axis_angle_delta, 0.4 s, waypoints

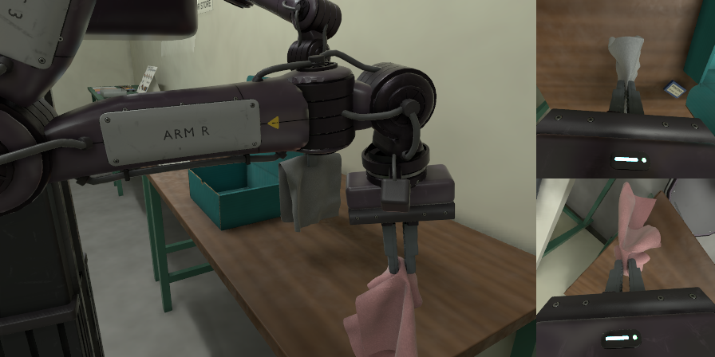R 343 -233 198, 22 2 -98, -82 54 -17, 9. L 392 123 228, 6 0 -100, -3 100 -1, 4. Base. Camera 51 -548 446, 32 89 -33, 94 -34 0

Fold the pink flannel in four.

right position: -0.5 -1.3 0.0; rotation: -0.25 -0.03 0.97 15.0; gripper: 0.5
left position: -2.1 2.0 0.7; rotation: 0.08 -0.59 -0.81 1.0; gripper: 0.6
base: 0.0 0.0 0.0
